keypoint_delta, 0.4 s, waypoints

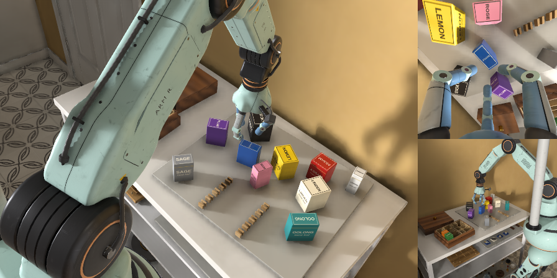R 138 705 747, 1 100 2, -99 0 13, 44, tips 0 -30 146, 26 15 146, -26 15 147. Base. Camera 824, 4 71 71, 100 -5 0

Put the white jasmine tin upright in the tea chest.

R634499453505500498496501498t500499500i500500500m500500500
